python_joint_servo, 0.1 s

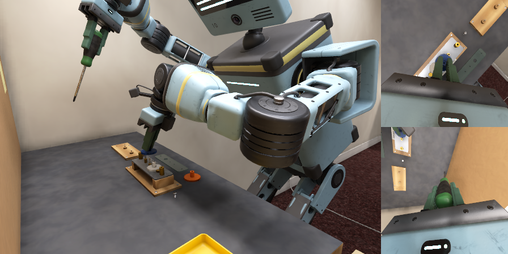R joints 149 18 -83 69 -84 94 -76, 614 -83 376, 40 12 -91, 69 61 39, 29. L joints 109 24 -74 111 -109 83 33, 499 0 102, 27 -33 -91, -77 -63 0, 10. Torso joints 361. Base. Camera 658 641 322, -41 -88 -25, -91 42 -2
right.servo_j([2.601, 0.316, -1.450, 1.204, -1.472, 1.637, -1.332])
right.gripper.move(0.029)
left.servo_j([1.903, 0.422, -1.292, 1.929, -1.911, 1.447, 0.571])
left.gripper.move(0.010)
torso.move(0.361)
base.move(0.000, 0.000, 0.000)

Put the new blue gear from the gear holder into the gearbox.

right.servo_j([2.602, 0.316, -1.450, 1.205, -1.472, 1.637, -1.331])
right.gripper.move(0.001)
left.servo_j([1.889, 0.439, -1.299, 1.941, -1.921, 1.439, 0.566])
left.gripper.move(0.000)
